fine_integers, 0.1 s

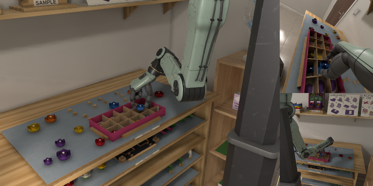R 478 -178 930, 1 1 -100, 59 81 1, 22, tips 19 28 148, 20 84 150, 8 53 80, -13 50 72. Base. Camera -256 697 1506, 59 -70 -41, -77 -64 0
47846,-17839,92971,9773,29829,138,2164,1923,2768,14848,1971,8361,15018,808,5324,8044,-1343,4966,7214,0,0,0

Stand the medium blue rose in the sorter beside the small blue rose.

47814,-18028,92418,9772,29823,28,641,1954,3257,14762,2015,7799,14921,804,5282,8083,-1341,4969,7206,16,0,1
